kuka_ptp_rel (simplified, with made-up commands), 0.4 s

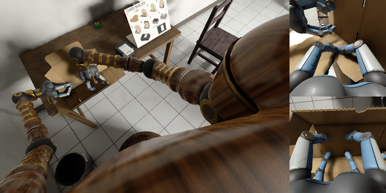R joints 9 48 -67 77 44 -97 1, 686 74 841, 0 2 -100, 58 82 2, 84, tips 0 -48 180, 47 -1 180, -1 55 182, -54 3 181. L joints 34 32 -23 55 82 -93 -52, 754 233 853, 16 -93 -34, -73 12 -67, 6, tips 0 13 169, 10 1 167, -3 -13 169, -11 -1 168. Torso joints 410. Base. Camera 90 -25 1631, 37 -20 -91, -47 -88 0

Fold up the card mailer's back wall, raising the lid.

R: PTP_REL {A1 8.38, A2 0.07, A3 3.60, A4 8.20, A5 4.54, A6 -5.17, A7 -5.26}
R: GRIP(84.3)
R: SET_thumb({thumb_x 0.0, thumb_y 4.3, thumb_z -0.9})
R: SET_index({index_x -4.1, index_y 1.6, index_z -1.0})
R: SET_middle({middle_x 1.0, middle_y -13.0, middle_z -2.1})
R: SET_ring({ring_x 11.7, ring_y -2.3, ring_z -2.1})
L: PTP_REL {A1 0.07, A2 -0.07, A3 0.01, A4 0.08, A5 -0.01, A6 -0.05, A7 -0.04}
L: GRIP(0.0)
